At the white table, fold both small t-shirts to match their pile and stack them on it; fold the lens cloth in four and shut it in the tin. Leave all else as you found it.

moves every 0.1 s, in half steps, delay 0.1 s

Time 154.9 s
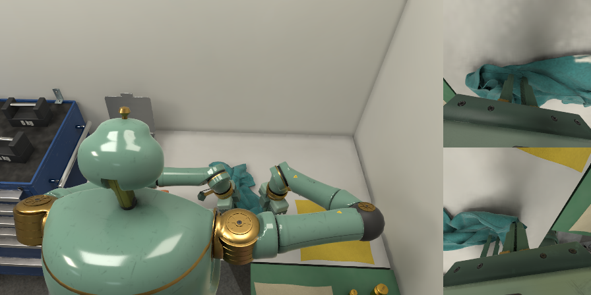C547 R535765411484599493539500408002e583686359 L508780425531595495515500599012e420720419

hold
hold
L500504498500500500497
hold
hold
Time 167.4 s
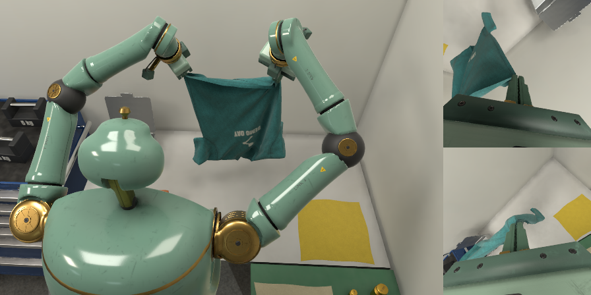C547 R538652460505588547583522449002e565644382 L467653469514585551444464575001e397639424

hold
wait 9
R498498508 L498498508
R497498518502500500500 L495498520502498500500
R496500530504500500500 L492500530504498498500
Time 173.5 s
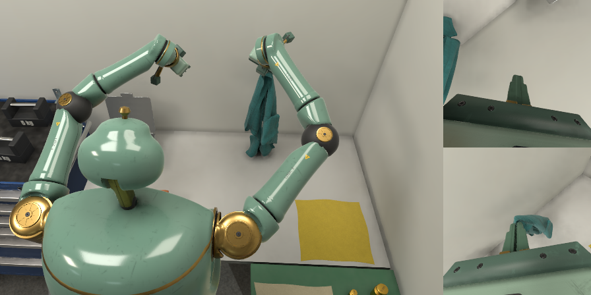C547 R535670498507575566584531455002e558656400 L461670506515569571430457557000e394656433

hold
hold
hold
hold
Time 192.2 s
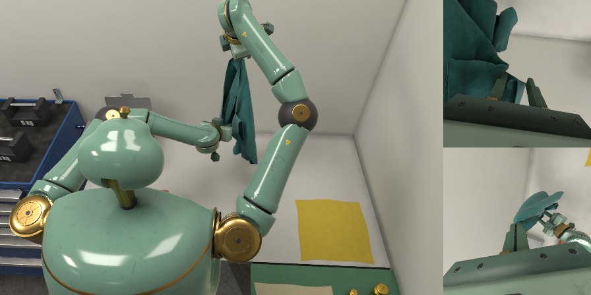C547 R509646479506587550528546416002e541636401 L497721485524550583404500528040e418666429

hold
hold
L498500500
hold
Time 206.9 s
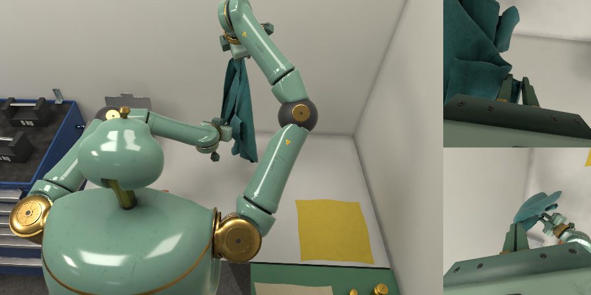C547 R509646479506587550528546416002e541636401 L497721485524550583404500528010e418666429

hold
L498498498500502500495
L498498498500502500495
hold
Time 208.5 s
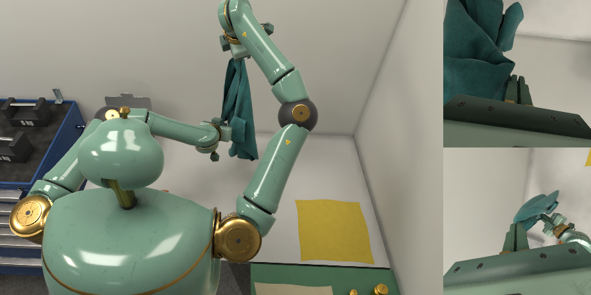C547 R509646479506587550528546416002e541636401 L497721485525550583404500529003e417666430

hold
hold
hold
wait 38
R502498496500498500500 L492494500500502502500
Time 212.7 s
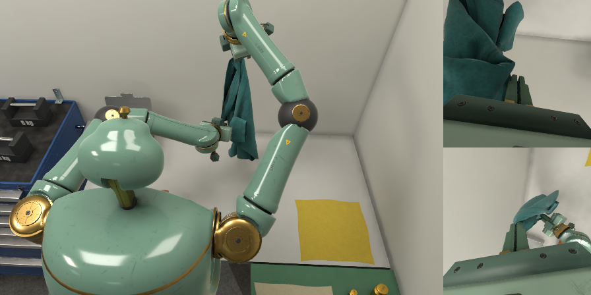C547 R509646479506587550528546416002e541636401 L497721485525550583404500529003e417666430

R506498496 L484490499500506506500
R508498496500498498500 L476486499499508510500
R510500497500496496500 L470482498499512512500
R514502495500494496500 L464476500499516514500
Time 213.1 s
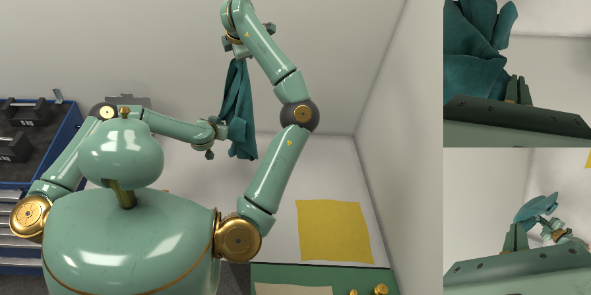C547 R511646478506587550530546417002e543637400 L492719485527552581406494535003e412662431

R518502493500494496500 L458470500499518516500
R522502493498492496500e514510497 L456462499499520520500
R522502493498492496500 L456456499497522520500e450452495
R522502495500492496500 L460454498497522520500
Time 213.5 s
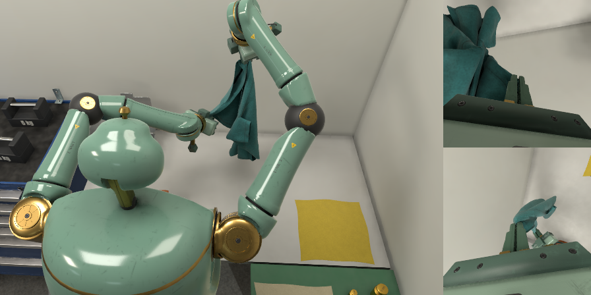C547 R515647477505587549537544418002e546638399 L483711485531558576414482548003e400653431

R522500493500492494500 L462450498497522522500
R522502493498492494500 L462450498497522522500
R522502493498492496500 L462452498499522522500
R522502493500492496500 L464450498499522522500
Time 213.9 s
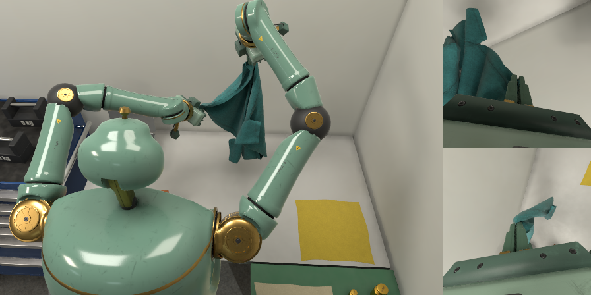C547 R520648476506587549543542420002e549639397 L475701484533564569427470562003e390644428

R522500493500492496500 L468448498497522522500
R522500493500492494500 L470442498497522522500
R522502493498492494500 L474440496497522520500
R522502493498492496500 L478438497497522520500
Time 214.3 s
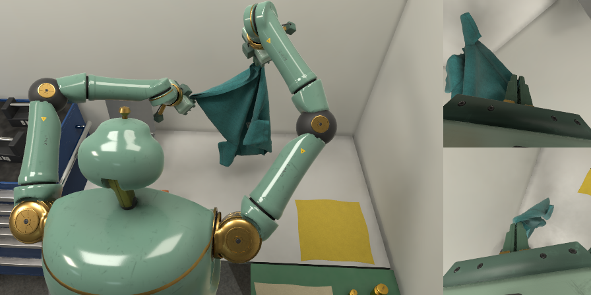C547 R525648475506587550550541423002e552640395 L468689483534571562444462573003e383638424

R522502493500492496500 L480436497499522522500
R522502493500492494500 L486434495499522522500
R522502493500492494500 L490434495497522522500
R520502495498492496500 L494432496497522522500
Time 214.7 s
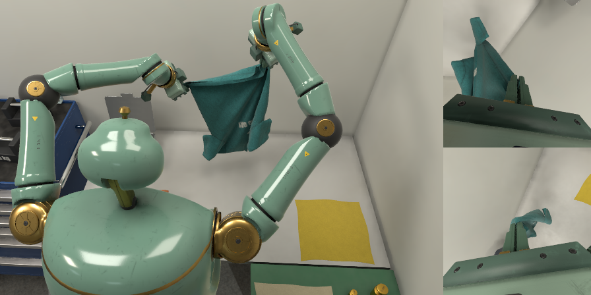C547 R530649474506586550556539426002e555641393 L465675482532577555463456582003e383633421

R522502495498492496500 L498432494499520520500
R520502495500492496500 L502438494499518518500
R518500493500494496500 L504442494499518518500
R514500495500494496500 L506450494499516516500
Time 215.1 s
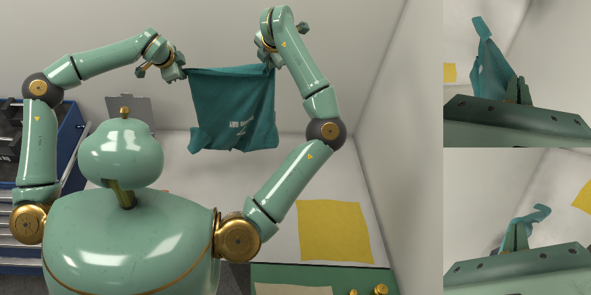C547 R535650473506587550561537429002e557642391 L466661481528582549482454587003e389629418

R512500497 L506458494499512512500
R508500496500496498500 L504468496500508508500
R504500496 L502478498500506506500
R502498498
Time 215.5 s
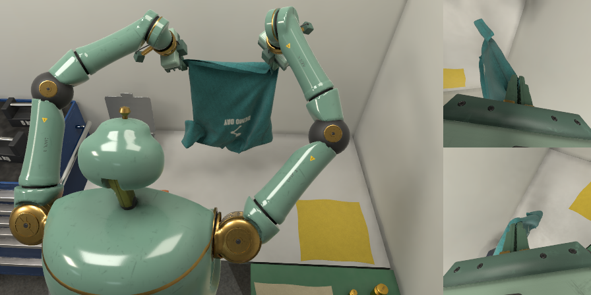C547 R537650473505586550563536431002e558642390 L467654480526584547492454588003e396628415

L500496500
hold
hold
hold
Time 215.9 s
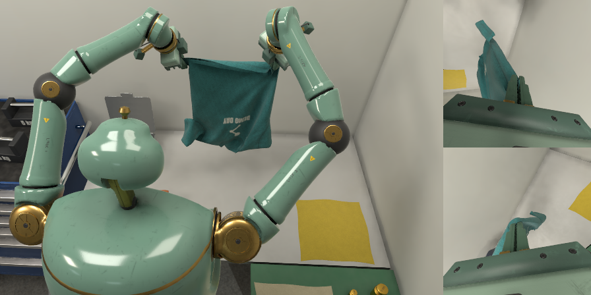C547 R537650473506586550563536431002e558642390 L467653481526585547492454588003e396628415

hold
hold
R498498498
hold
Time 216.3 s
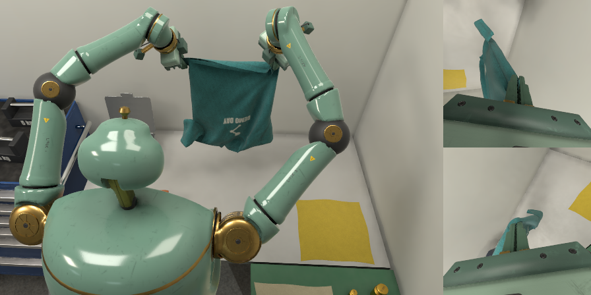C547 R537650473506586550563536431002e558642390 L467653481526584547492453588003e396628415

hold
hold
hold
hold
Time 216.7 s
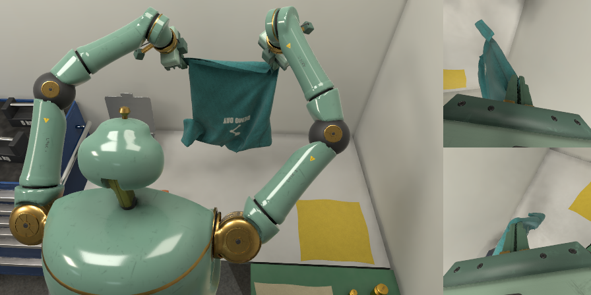C547 R537650473506586550563536431002e558642390 L467653481526584547492453588003e396628415

hold
hold
hold
hold
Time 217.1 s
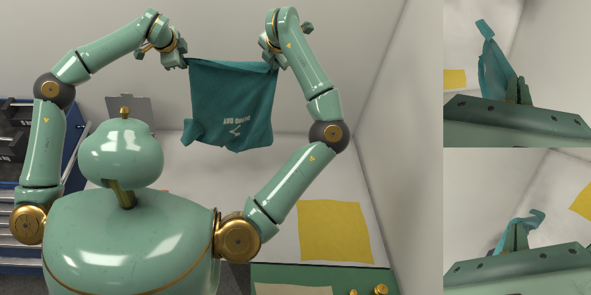C547 R537650473506586550563536431002e558642390 L467653481526584547492453588003e396628415

hold
hold
hold
hold
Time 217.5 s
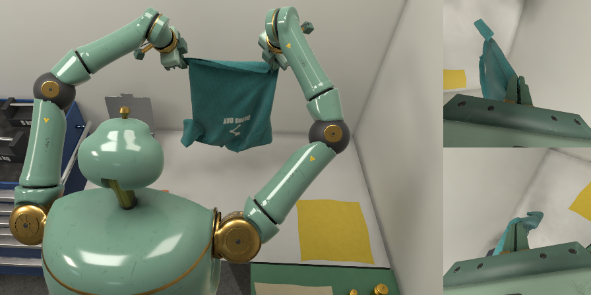C547 R537650473506586550563536431002e558642390 L467653481526584547492453588003e396628415

hold
hold
hold
hold
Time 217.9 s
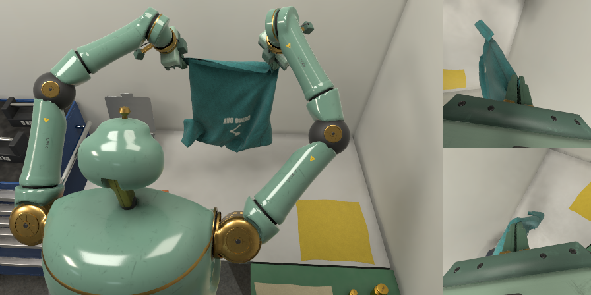C547 R537650473506586550563536431002e558642390 L467653481526584547492453588003e396628415

hold
hold
hold
hold
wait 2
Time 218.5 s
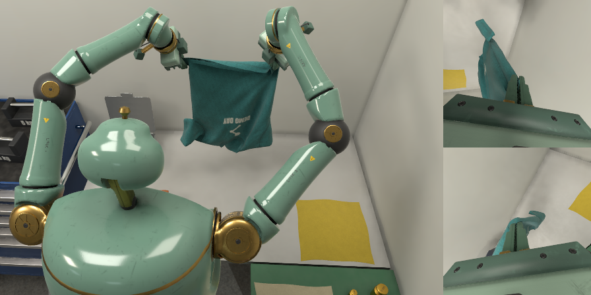C547 R537650473506586550563536431002e558642390 L467653481526584547492453588003e396628415

hold
hold
hold
hold
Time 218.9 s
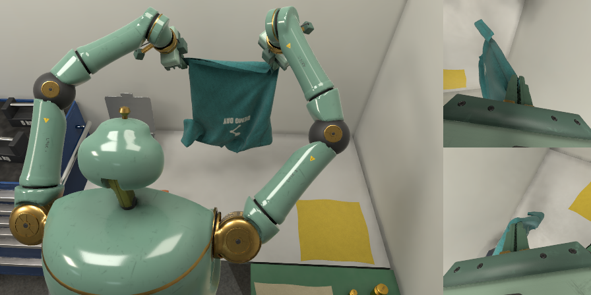C547 R537650473506586550563536431002e558642390 L467653481526584547492453588003e396628415

hold
hold
hold
hold
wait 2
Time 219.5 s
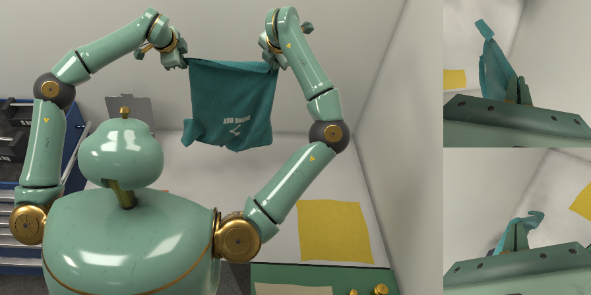C547 R537650473506586550563536431002e558642390 L467653481526584547492453588003e396628415

hold
hold
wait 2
R498502506500498498500 L498500506502502500500
R497504516502498498500 L497500516504502500500
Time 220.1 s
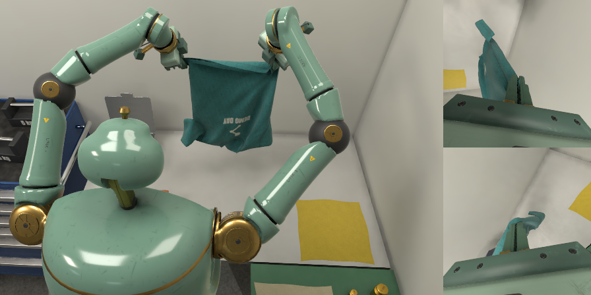C547 R537650473506586550564536431002e558642390 L467653481526584547493453588003e396628416

R494506526504498498500 L494502528506500500500
R494510536506496498500 L494504536508500498500
R493516544508496496500 L493506544510500499500
R491520548510496495500 L491510550512500499500
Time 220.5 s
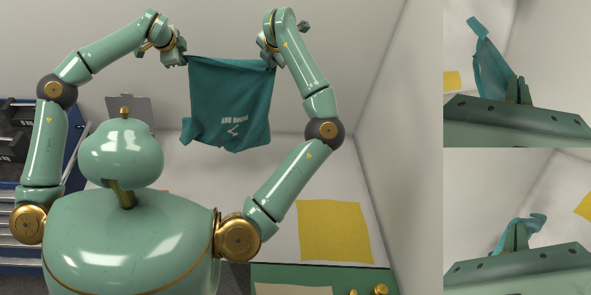C547 R536652481506584553566537434002e556644394 L466654489526581552492448585003e397631418

R491530554510496495500 L491520554514502499500
R491538556512496497500 L489528555516502497500
R491546552516496495500 L489538551516500497500
R491552546516496495500 L491548546516500499500
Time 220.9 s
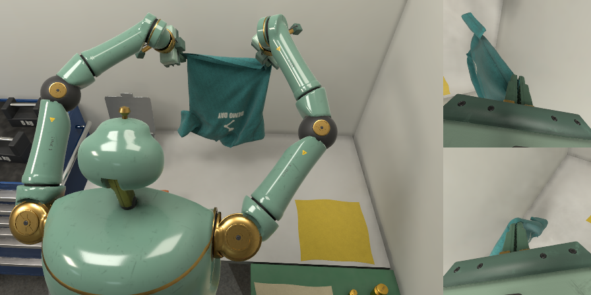C547 R534661492508579560569540439002e555650399 L463660501528575560492440579003e395636422

R494556534514496497500 L496556534514500499500
R497560522510496497500 L497562520510500499500
R500564500502494496500 L500566498504500498500
R503564478496494498500 L503562478498500500500
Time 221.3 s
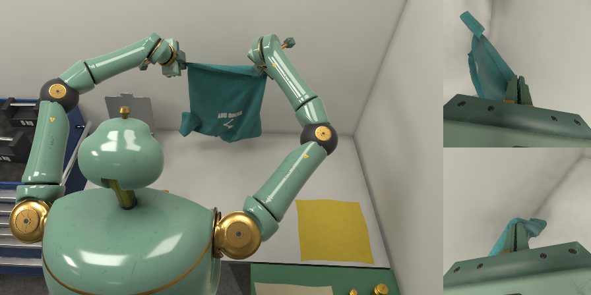C547 R533674498508575566572541444002e559658400 L463674506528571565491434575003e390641426

R508562462492494498500 L508560462496500500500
R511558455490494497500 L509556454494500500500
R509556450488494497500 L509554450492502502500
R507554450488494495500 L507552448494502502500
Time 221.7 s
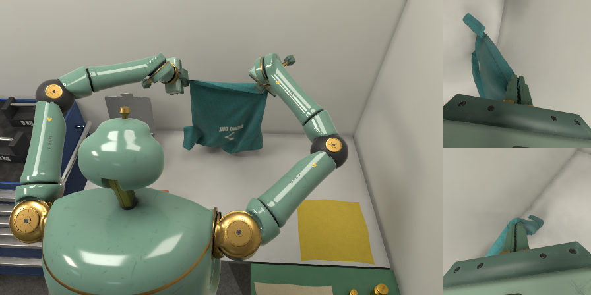C547 R535687489507579561575537445002e566664394 L465687497528573562492437578003e387641427

R507554448488494495500 L507554448494500500500e494496498
R507554448488494497500 L505552448492500500500e498496498
R507552448488494497500 L507550448492500502500
R507550446488492497500 L505550446494500502500
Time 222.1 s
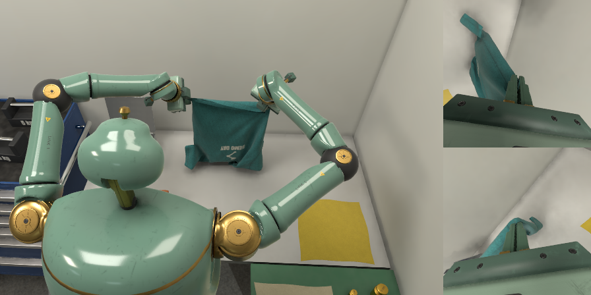C547 R536699478506583555578530446002e571668388 L466699486527576558492441581003e387641426

R505548446490492495500 L505548444494500502500
R505548444488492495500 L505546442494500500500
R503548442488492497500 L503548442494500500500
R501546444488492497500 L501548444492502502500
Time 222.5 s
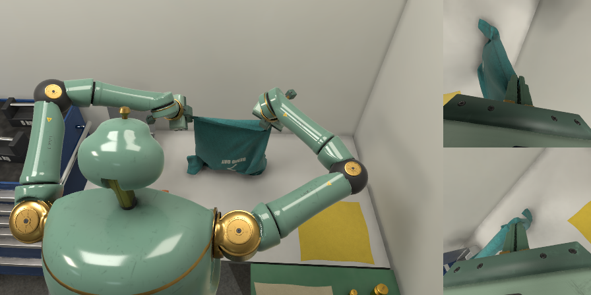C547 R538710466506587549582524448002e576672380 L467710474527579556492444583003e387641427

R501546444488492497500 L499548444492502502500
R499548444488492497500 L499548444494500502500
R497550444488490497500 L497548442494500502500
R497548444486490497500 L497548442492500502500
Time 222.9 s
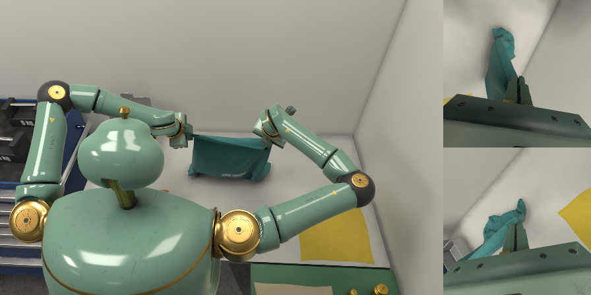C547 R538720454505591542586518452002e579675374 L467720462526582552493448585003e389643428

R497548444486490497500 L495548444492500500500
R495548446486490497500 L495548446492500500500e516512505
R495548444486490497500 L495548444492500502500
R495548444486492497500 L495548444492500502500
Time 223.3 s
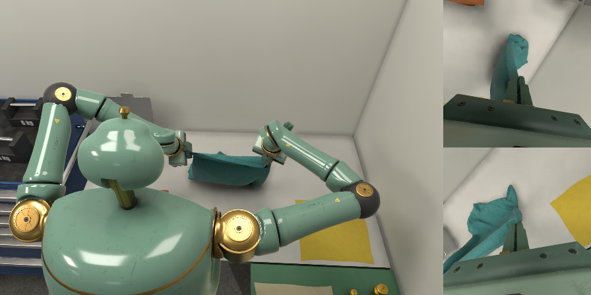C547 R537731442504594533590511457002e581678368 L466731451526584547493453588003e391646429

R495548444488490497500 L495550442490500501500
R495548444488490499500 L493548444490502501500
R493548444486490499500 L493548444488502501500
R493548444486492499500 L493548444486500501500
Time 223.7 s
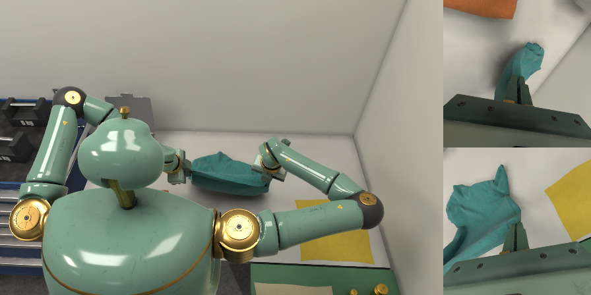C547 R536742430503597524593507463002e582681363 L465742438525588540494460591003e395652431

R493550444486492499500 L493548444486500501500
R493548444486490499500 L493548442484500501500
R493546444486490499500 L491548443482500503500
R491546443488490501500 L491548441482500503500e514538509
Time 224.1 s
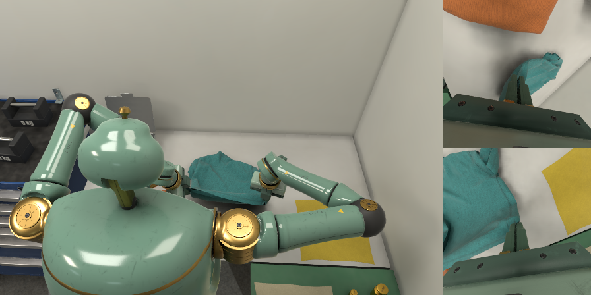C547 R534753418502599515595502469002e583684359 L463753426524592530494471595003e397660434

R491548443488490501500 L491548443482500503500e512538509
R493550444488490499500 L491550443480500503500e510542509
R495548446490488499500 L493548446480500501500
R493548446490488501500 L493550446482500501500
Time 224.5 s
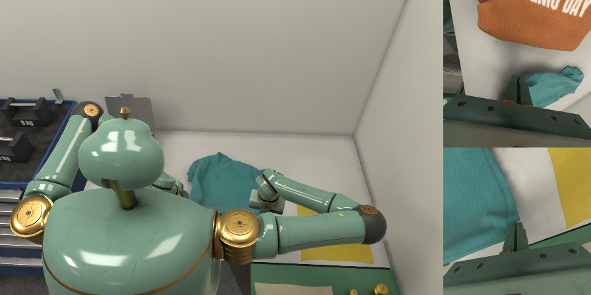C547 R533764406501600506597500476002e583686356 L462764414522596517494484599003e400669436

R493544451492488502500 L495546452484500501500
R495542458494488500500 L495542458484500501500
R496536464496490500500 L494534464486500501500
R496528470496490500500 L496528470488500501500
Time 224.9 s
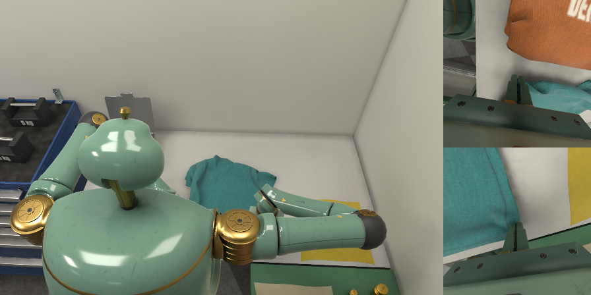C547 R532773396501600501599500485002e583689355 L461774405521598506494495600003e401679437

R497520478496492500500 L497522476492502502500
R499514484498494500500 L497516484494502502500
R498508492 L498508492
hold
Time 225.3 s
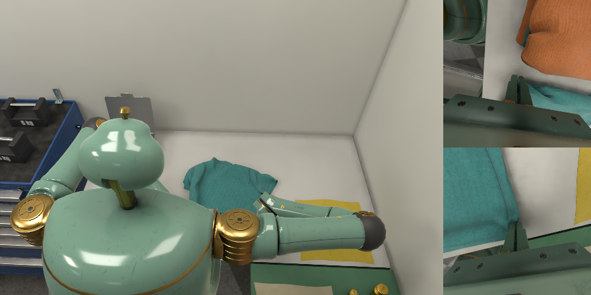C547 R531777393500600500599500489002e583689355 L460777402520598501495500600003e401683436

R500500500
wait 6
R500504500 L500504498
R500508500500500500514 L500508498500500500513
R500508500 L498508500
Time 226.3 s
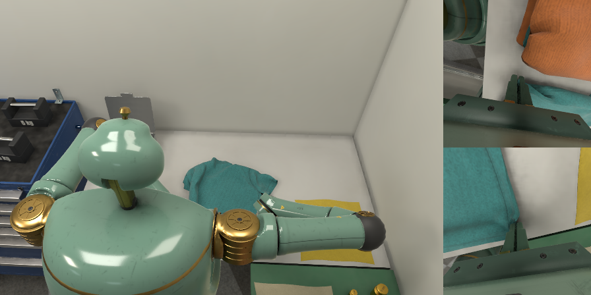C547 R531778393500600500599499489004e583690355 L460778402520598501495500600005e402684436

R500508500500500500517 L498506500500500500517
L500504500
hold
hold
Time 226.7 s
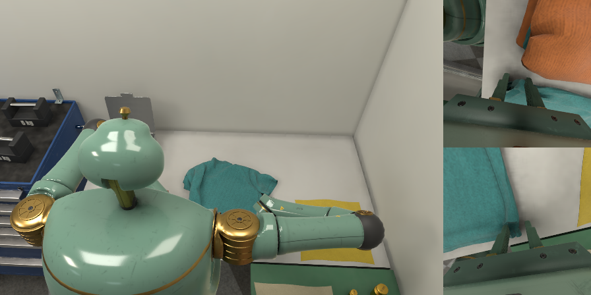C547 R532779393500600500599499489033e583690356 L460779402520598501495500600033e402685436

R500496500 L498498498
R500486500 L498488500
R500474500 L500474502e498474500
R500458504 L500456504e494462500
